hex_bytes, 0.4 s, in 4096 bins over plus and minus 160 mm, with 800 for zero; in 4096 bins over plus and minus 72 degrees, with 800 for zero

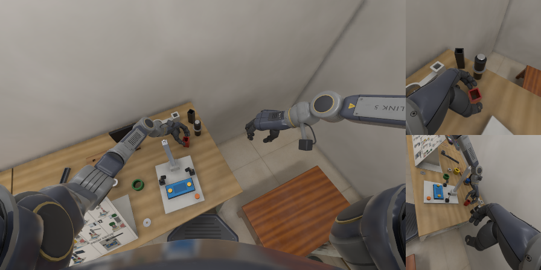R 196 553 302, 0 100 0, -93 0 37, 32, tips 15 23 124, 24 70 125, 6 70 125, -10 40 66, -21 39 59. L -89 789 426, 52 81 -29, -23 -19 -95, 43, tips 15 -18 124, 24 -75 125, 6 -76 125, -10 -40 66, -21 -39 59. Base. Head 0 60. Camera 854, 0 87 49, 100 0 0

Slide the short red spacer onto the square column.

800800800800800800A968008008008008008008008008008008008008008008007697C78C78018037FBAFA8007C8800800839800800833800800800800800800800800800800800800
